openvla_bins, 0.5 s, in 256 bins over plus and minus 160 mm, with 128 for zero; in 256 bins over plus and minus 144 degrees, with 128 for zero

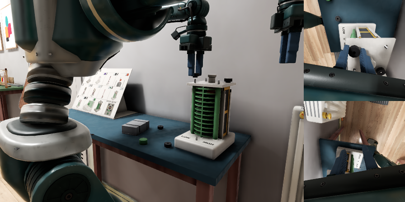R 357 -112 506, 0 98 18, -28 18 -94, 36. L 150 -99 667, 1 98 18, 81 -11 57, 26. Base. Camera 285, 0 -98 -18

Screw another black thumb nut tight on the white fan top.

128 128 128 128 128 128 84 128 138 129 128 128 128 0 128 128 128
